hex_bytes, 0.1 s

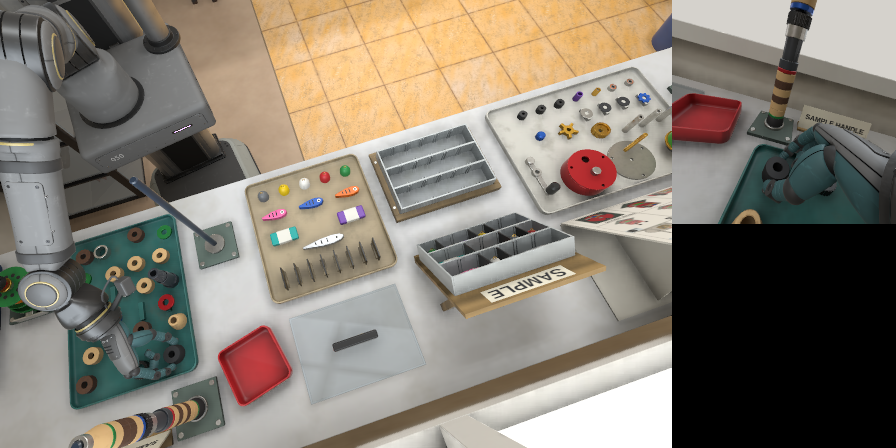R -331 639 3, 50 87 4, 8 -1 -100, 17, tips 13 19 104, 13 60 105, 5 37 63. Base. Camera 1419, -5 93 35, 100 6 0

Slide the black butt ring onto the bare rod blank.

8337F279C800800800C988017D5801800829801800800800800800800
